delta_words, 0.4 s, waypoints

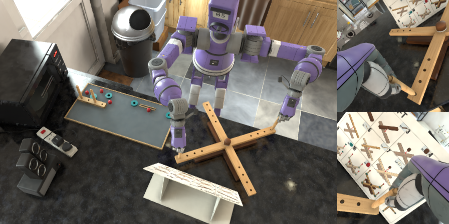R 64 1164 590, 0 100 0, 0 0 -100, 3, tips 15 34 125, 16 58 126, 7 45 63, -10 43 55. L 564 1155 756, -1 100 1, 34 0 94, 3, tips 16 -35 124, 16 -60 125, 7 -45 63, -11 -43 56. Base. Camera 1345, 1 82 57, 100 -1 0

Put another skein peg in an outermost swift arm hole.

R right 0 close 3t501511497i502490497r500500500 L left 2 down 6 tipaway 0 close 3t499491497i501509497m500500500r500500500 B500500500
